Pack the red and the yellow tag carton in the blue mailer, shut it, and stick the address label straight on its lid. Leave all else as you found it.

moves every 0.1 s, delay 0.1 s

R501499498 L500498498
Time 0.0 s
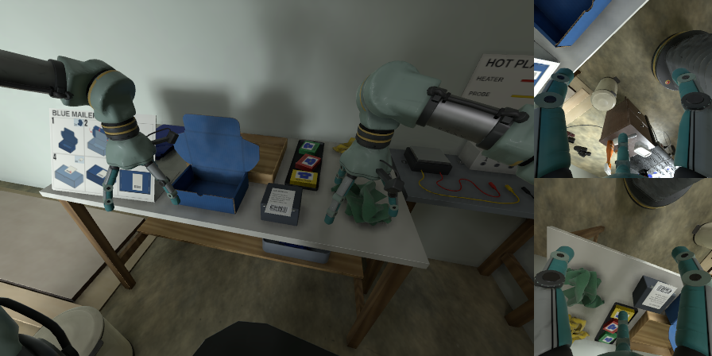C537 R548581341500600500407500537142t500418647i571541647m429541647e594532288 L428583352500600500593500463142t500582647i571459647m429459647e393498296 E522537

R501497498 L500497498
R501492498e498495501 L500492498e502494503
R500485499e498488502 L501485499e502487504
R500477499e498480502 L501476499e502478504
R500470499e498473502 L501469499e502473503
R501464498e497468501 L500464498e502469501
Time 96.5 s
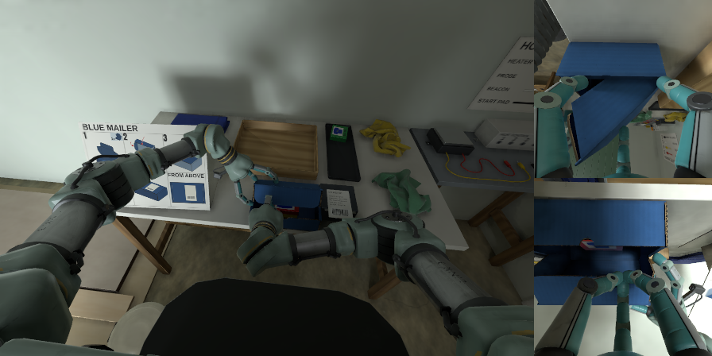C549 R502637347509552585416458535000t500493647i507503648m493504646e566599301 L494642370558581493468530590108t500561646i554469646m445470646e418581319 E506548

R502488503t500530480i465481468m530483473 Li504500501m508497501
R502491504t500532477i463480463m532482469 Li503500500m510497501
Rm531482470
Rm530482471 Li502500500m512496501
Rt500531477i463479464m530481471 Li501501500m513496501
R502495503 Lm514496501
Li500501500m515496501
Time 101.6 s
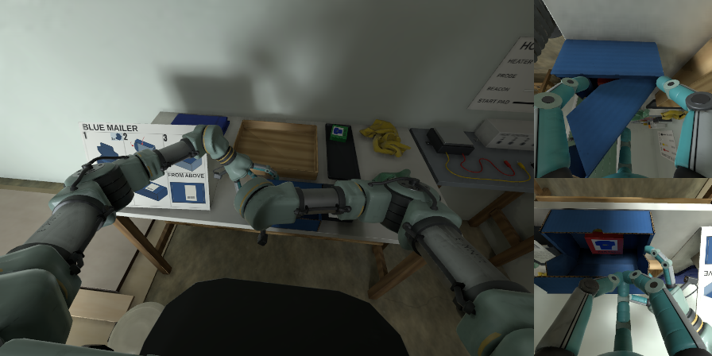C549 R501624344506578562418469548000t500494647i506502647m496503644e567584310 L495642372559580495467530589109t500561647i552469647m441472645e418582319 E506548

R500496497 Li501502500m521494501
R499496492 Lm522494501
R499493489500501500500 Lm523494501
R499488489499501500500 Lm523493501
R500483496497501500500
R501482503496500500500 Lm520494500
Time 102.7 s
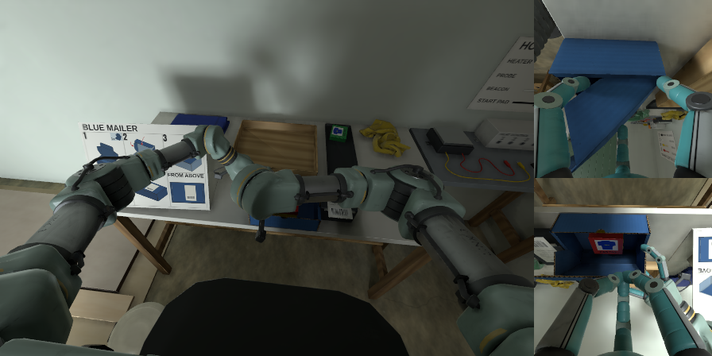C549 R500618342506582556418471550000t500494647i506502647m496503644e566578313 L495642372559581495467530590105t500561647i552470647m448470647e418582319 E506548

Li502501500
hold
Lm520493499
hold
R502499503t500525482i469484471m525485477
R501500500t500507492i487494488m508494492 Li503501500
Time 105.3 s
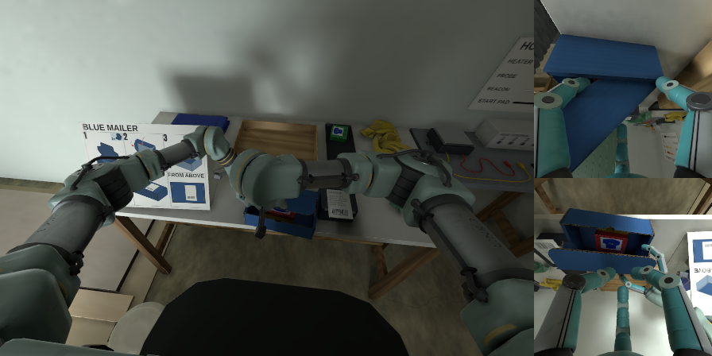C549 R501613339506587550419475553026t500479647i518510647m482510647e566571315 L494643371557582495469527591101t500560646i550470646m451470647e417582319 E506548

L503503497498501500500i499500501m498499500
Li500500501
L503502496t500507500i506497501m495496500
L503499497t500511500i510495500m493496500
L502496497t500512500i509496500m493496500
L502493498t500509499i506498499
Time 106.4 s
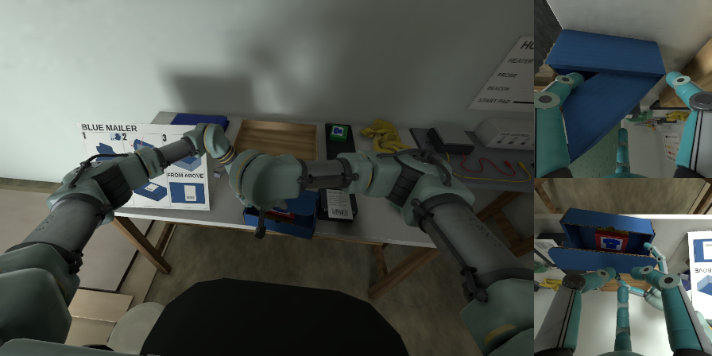C549 R500613338506587550419475553026t500479647i518510647m482510647e566570314 L494641370557582493470529591124t500572646i560466646m441466647e417581319 E506548

L494496498500512500500t500485502i483510502m517510502
L494497498500511500500t500477501i471516500m528517500
L496499498500508500500t500468498i460523494m540523494
L498500498t500473496i462521491m538520491
Lt500480496i470515491m534513491
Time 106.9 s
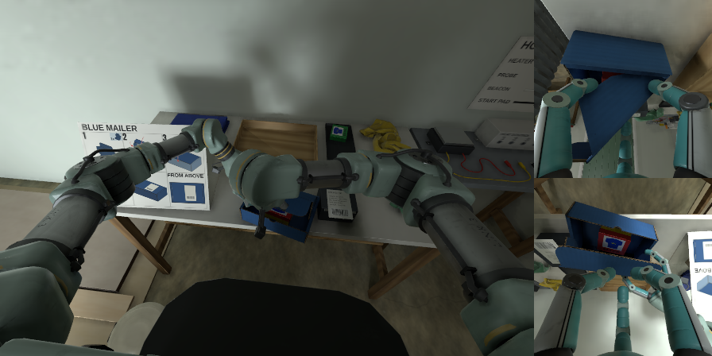C549 R500613338506587550419475553026t500479647i518510647m482510647e566570314 L492640369557581486482529594072t500543647i539480648m457483647e419579320 E506548

Lt500498499i489505496m516500497
Lt500509501i507499500m499491501
Lt500515502i516498501m492487502
Lt500515501i516495501m489486502
Lt500502500i506494500m495493500
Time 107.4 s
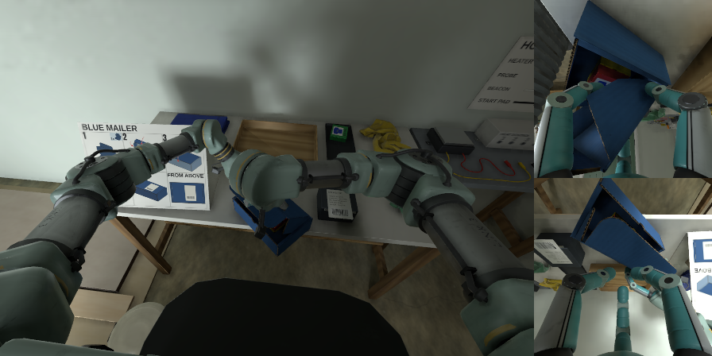C549 R500613338506587550419475553026t500479647i518510647m482510647e566570314 L492641369556581485483529594071t500547647i538481647m463480647e419579320 E506548

Lt500506500i507492500m492494500
Lt500510500i509491500m490494500
Lm490495500
hold
hold
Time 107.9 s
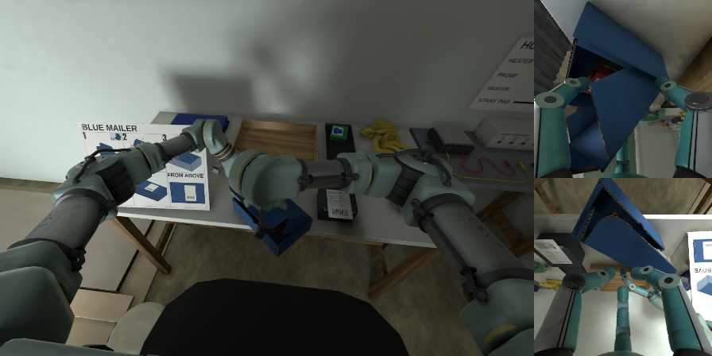C549 R500613338506587550419475553026t500479647i518510647m482510647e566570314 L492641369556582485483529594101t500559647i550470647m449471647e419579321 E506548

L500498500500497500500t500490500i494504500m505503500
L499498500500493500500t500485500i491506500m510506500
L497499501500487500500t500487500i490506500m510506500
L497499500500482500500t500494500i490506500m510506500
L498499500501479500500i490506500m510506500
L500498499501477500500t500492500i490506500m510506500
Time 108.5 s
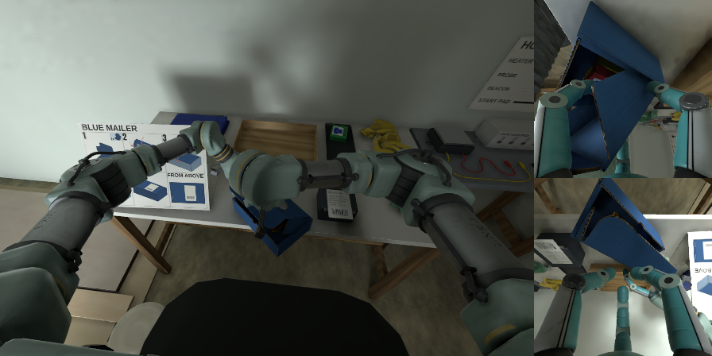C549 R500613338506587550419475553026t500479647i518510647m482510647e566570314 L491641370557582491473529592079t500546647i542476647m458476647e416580319 E506548

L503498497501476500500t500496499i496502499m504502499
L504498496500476500500t500484497i484509495m516509495
L507498494500476500500t500473492i470517487m530517487
L508498493500476500500t500467488i463521480m537521480
L509498491500476500500t500506503i510494504m491495504
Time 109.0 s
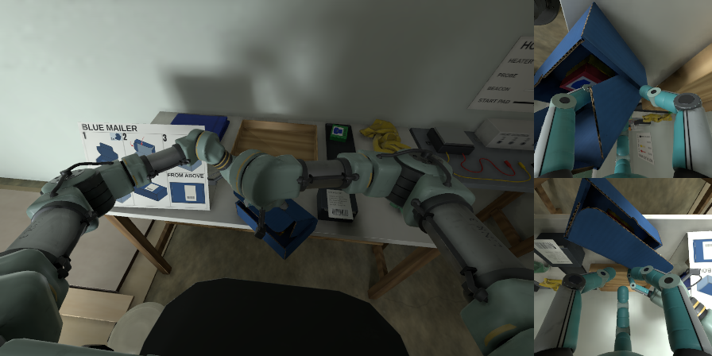C549 R500613338506587550419475553026t500479647i518510647m482510647e566570314 L492641370557582510445528579038t500530644i522487643m477487643e409583314 E506548

L508500491500478500500i526485511m478487509
L508500492500482500500t500523508i533482512m474484509
L508498494501486500500t500509501i523488504m489493502
L506498495t500502500i514493501m499500500
Li507496500
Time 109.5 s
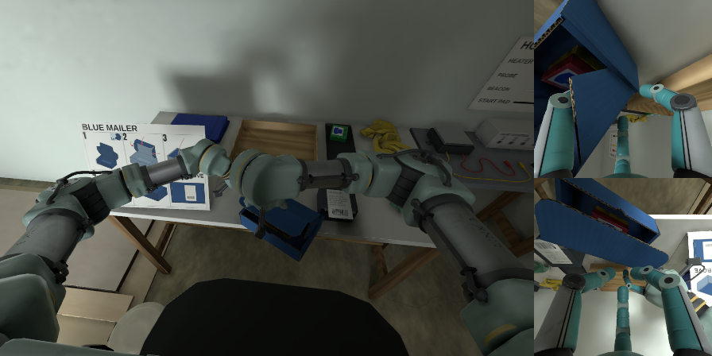C549 R500613338506587550419475553026t500479647i518510647m482510647e566570314 L494641368552581525426529561064t500536647i537478648m465480648e407586312 E506548

Li501499500m503502500
Li497502500
Li494503499
Li492504499
R501499498t500499500i501501500m499501500 Li492504499
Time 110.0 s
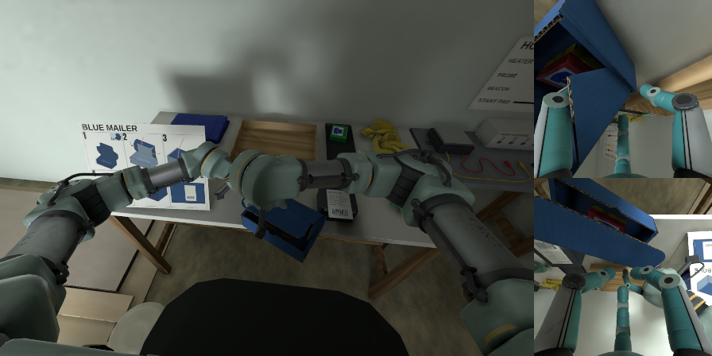C549 R500613338506587550419475553026t500479647i518510647m482510647e566570314 L495641368551581528424528558064t500536647i541477648m469482647e407586312 E506548

R503502486500502501500t500497500i503501500m497502500 Li493504499
R505507470501505503500e502499500 Li495503499
R507511454501508505500i502501500m498501500e501496501 Li496502499
R508514444501510506500e496494502
R509516439501511507500e490490503 Li498501500e502497503
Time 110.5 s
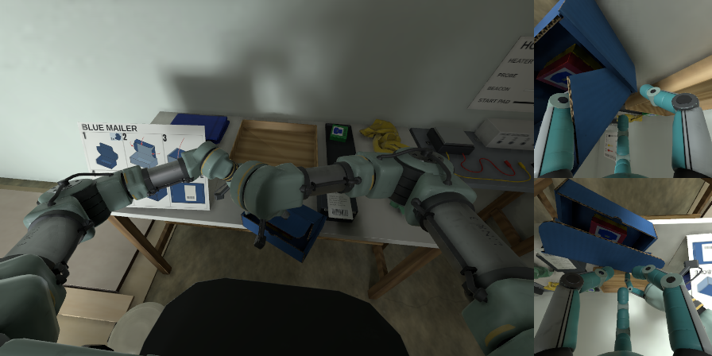C549 R501615332506586550422473556032t500476647i521511647m479512647e566569315 L495641367551581528424528558057t500536647i532481646m469482647e407586312 E506548

R510518437501512507500e483488504
R514523441502514508500e482493503
R518528446502516510500e484500501
R524535456502519511500e491508499
R528540467502520512500e504520495
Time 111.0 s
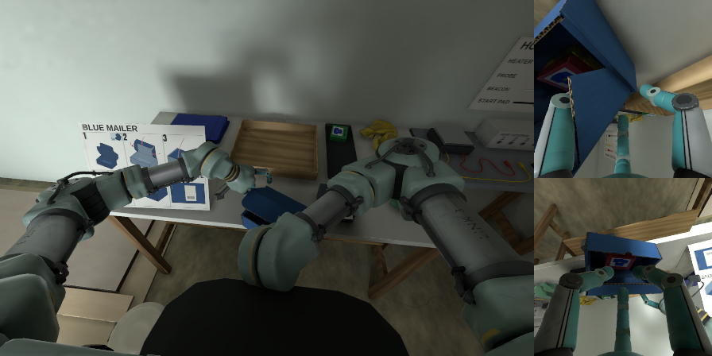C549 R505624309505586552435464567032t500476647i521512647m479512647e560565316 L495641368551581528424528558056t500536647i530482646m469482647e407586312 E506548

R530543478502521513500
R530542487502522513500
R527539494502522513500e544551478
R524535500502522513500
R520531505502521513500 Li500500501
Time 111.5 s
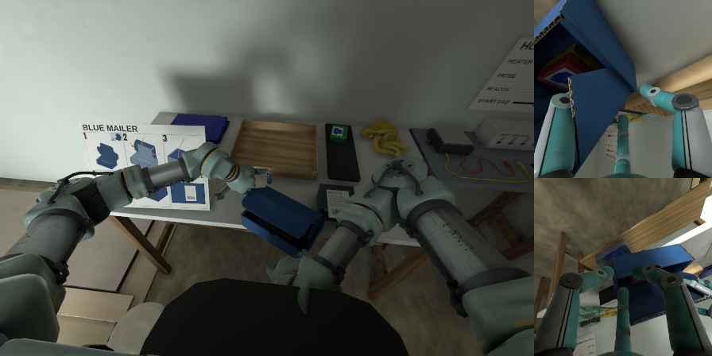C549 R516640300505585553464453580032t500476647i521512647m479512647e565577313 L495641368551581528424528558056t500536647i530482646m469482647e407586312 E506548

R517527510503521513500e544537471 Li501500501
R514523513503520513500e542535469
R513521514503519512500e539534467
R511517516502516510500e533527470
R509511518502511507500e525519476 Li500500499
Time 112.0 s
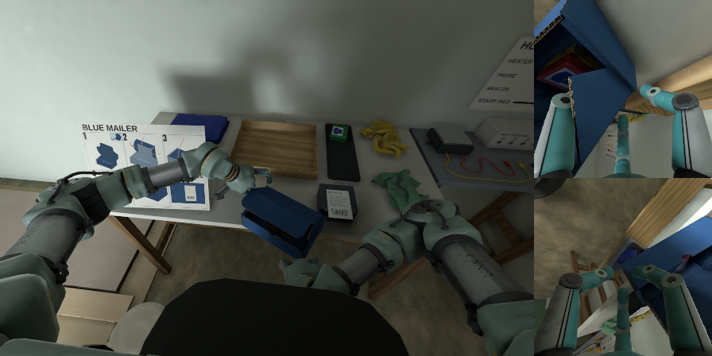C549 R522651304506584553497447585032t500476647i521512647m479512647e582593301 L495641368551581528424528558056t500536647i531482647m469482647e406586312 E506548

R505505515501506504500e517511485
R503501509
hold
hold
R500499499
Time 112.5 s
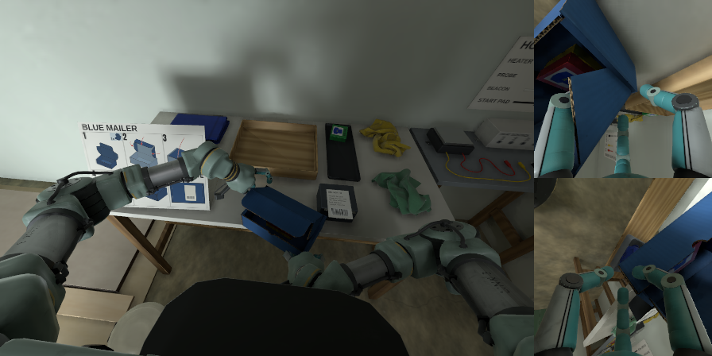C549 R525654310506584554509446584032t500476647i521512647m479512647e588598294 L495641368551581527424528558056t500536647i531482646m469482647e406585312 E506548

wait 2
R500498503
R500498507500501500500
R500498509
R500499507 L500498499
R497498506 L496498501500499500500
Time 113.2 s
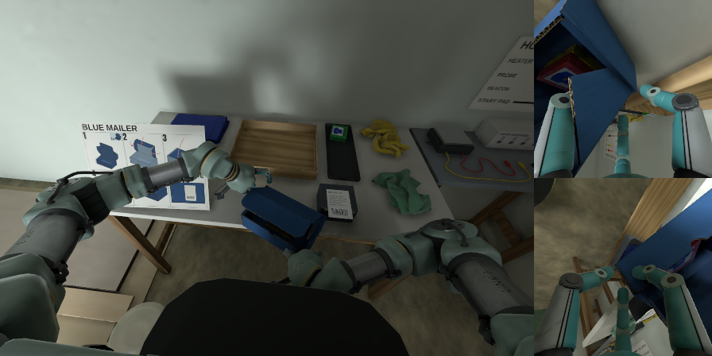C549 R525654312506584554510446583032t500476647i521512647m479512647e589598295 L495641368551581528424528558056t500536647i531482646m469482647e406585312 E506548

R494498506 L492498503
R491498506500499500500 L489498505
R489499507 L487499505500499500500
R489499507 L487499505
R490499507501498500500 L488499505500498500500
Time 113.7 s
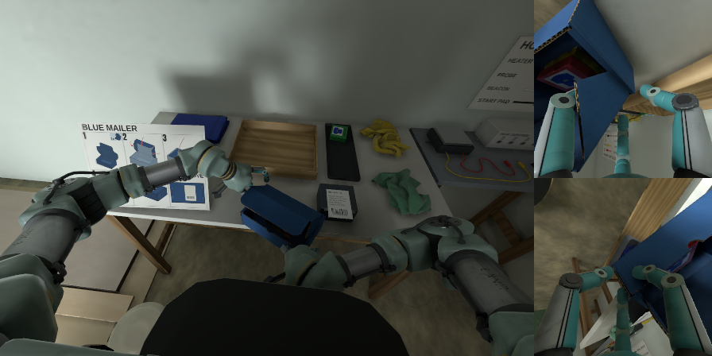C549 R522654315506584554509446584032t500476647i521512647m479512647e587597296 L492640369551581528423528558056t500536647i531482646m469482647e405585312 E506548

R497498508500496500500 L490498504500496500500
R505498510500493500500m501501500 L493498503500493500500
R511499512500492500500e520481503 L495498502500491500500
R514499513500490501500 L496498501500490500500
R514499514501490501500 L497498500500490500500
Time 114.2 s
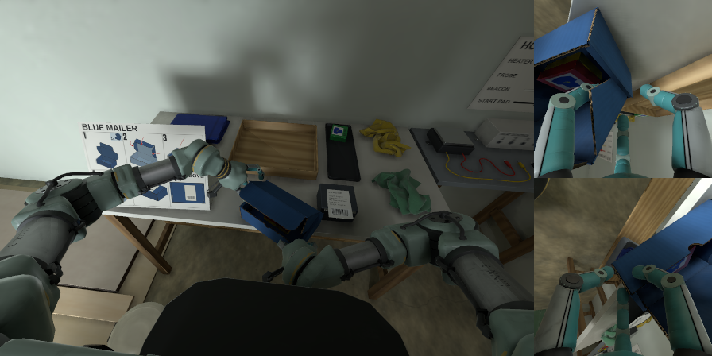C549 R522654319503584554504446584032t500476647i521512647m479512647e588594298 L488641371549581531420529553056t500536647i531482646m469482647e403585310 E506548

R514498514500490500500 L497499500500491500500
R510498511501493500500i498502500 L498499499500493500500
Ri497503500
Ri493507500m501501500
Ri492509500
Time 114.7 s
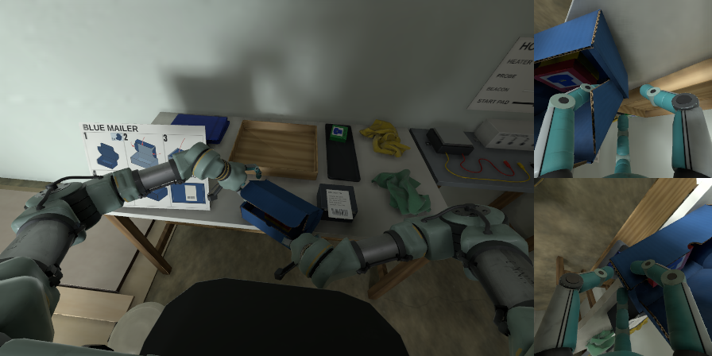C549 R525654323496584554494446584034t500476647i527505646m479511646e595589298 L487641372546581536415529543056t500536647i531481646m469482647e403586310 E506548

R504500504i491510500m502502500
Ri490511500m502503500 L501499500501500501500i500502500
Ri489512500
Ri488513500
Ri487513499m502503500
R503500502i486514499m502503500 L499499496i500503500
R502500499i485514499 L495501491
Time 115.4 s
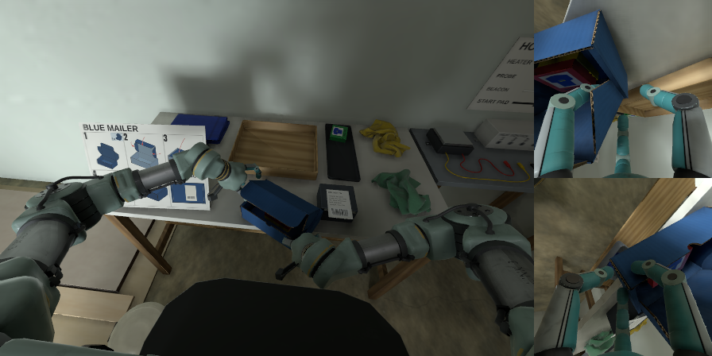C549 R525654323495584554494446584034t500476647i527506647m479512647e596588298 L487641373546581536415529544057t500536647i531481647m469482647e403586310 E506548

R500500496i484514499 L491503486
R499501494i484513498 L489504483
R499500494i484511497 L489503485
Ri484509496 L491502491i499500500
Rm502499500 L491498500500501501500i500499500
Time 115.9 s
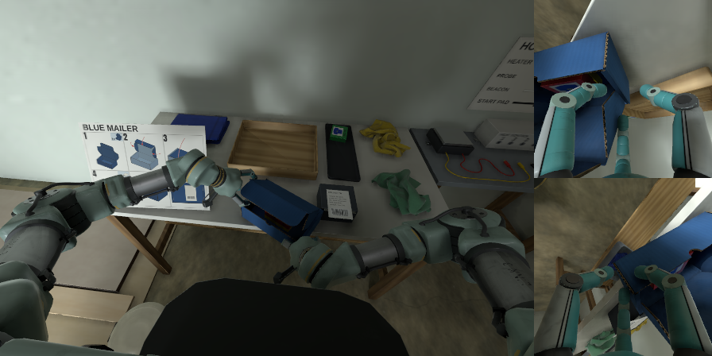C549 R524655320495584554494445584034t500476647i522516648m480514647e595590297 L483642367545581537414528543056t500536647i532484647m469482647e399587307 E506548

Ri487505496 L487496508500504503500
Rm501498500 L486494515500508505500i500499500
Ri488504496m501499499 L488494520499513508500
Ri489503496m501499499 L497495522499517510500
L507497522499520512500
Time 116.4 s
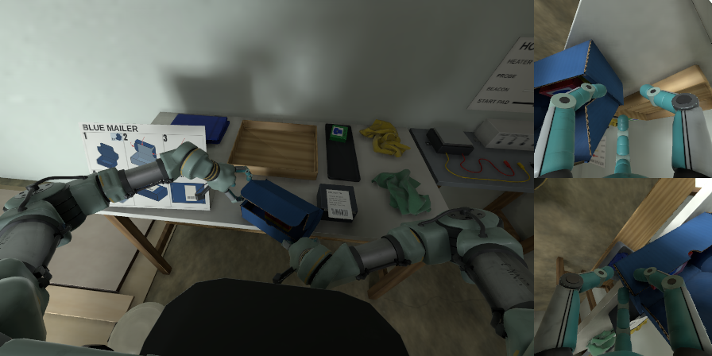C549 R524655320496584554494445584032t500476647i519516647m480512647e594591297 L478642372544584532417524551056t500536647i531482647m469482647e398584308 E506548

Ri490503497 L516498521500521513500
Ri490502497 L520500520500522513500
Ri491502497 L522501519500522513500
Ri491501497 L523503520500522513500
Ri492501498 L524505520500522514500
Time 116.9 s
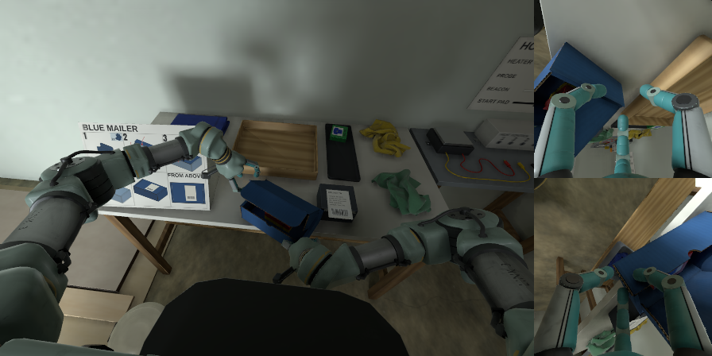C549 R524655320496584554494445584032t500476647i518515646m479512646e594591297 L483642380537591520433511573056t500536647i531482647m469482647e411577318 E506548

Ri492501498 L525509521500522514500
Ri493500498 L525513521500522514500
L526516521500522513500
Ri493500498m501501500 L524516518500521512500
Ri494500498 L522516512500518511500
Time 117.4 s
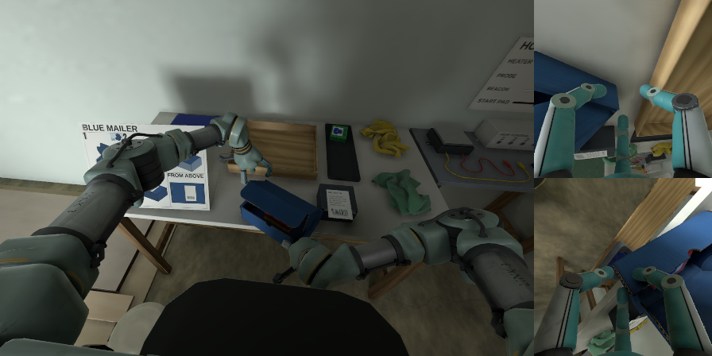C549 R524655320496584555494445583031t500476647i519513646m480511646e594591297 L493647388524597510457502590056t500536647i531482647m469482647e435573326 E506548

Ri494500498 L516514502501513508500
Ri495500498 L510513493501507505500
Ri495501499 L504510488
Ri496501499m500502500
Ri496502500
